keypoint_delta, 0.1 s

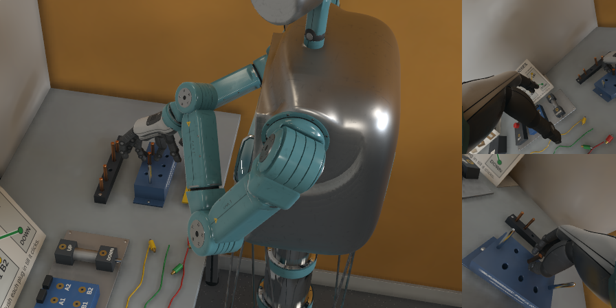R -163 1479 1551, -5 100 2, -99 -5 16, 17, tips 15 31 125, 24 63 125, 6 63 126. L -131 1213 1278, 0 100 0, 99 0 -16, 96, tips 15 12 123, 21 -106 124, 4 -106 125. Base. Camera 1565, 3 69 73, 100 -4 0

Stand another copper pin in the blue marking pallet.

R497478498504500500496500501t500500500i500500500m500500500
